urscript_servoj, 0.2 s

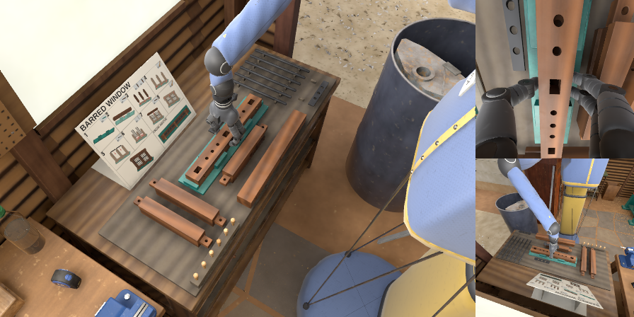R joints 80 28 -122 86 -53 -5 -24, 745 -190 67, -2 0 -100, -99 14 2, 50, tips 0 -36 176, 15 36 178, -15 36 178. Torso joints 932. Base. Camera 345 605 1239, 22 -51 -83, -91 -41 0
servoj([1.3972, 0.4943, -2.1326, 1.4985, -0.9297, -0.0953, -0.4139])
rq_move(172)
set_thumb([0.000, -0.036, 0.176])
set_index([0.015, 0.036, 0.178])
set_middle([-0.015, 0.036, 0.178])
set_torso([0.932])
set_base([0.000, 0.000, 0.0000])

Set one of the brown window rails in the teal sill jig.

servoj([1.3964, 0.4929, -2.1321, 1.4981, -0.9283, -0.0954, -0.4134])
rq_move(170)
set_thumb([0.000, -0.038, 0.176])
set_index([0.015, 0.037, 0.178])
set_middle([-0.015, 0.038, 0.178])
set_base([0.000, 0.000, -0.0002])
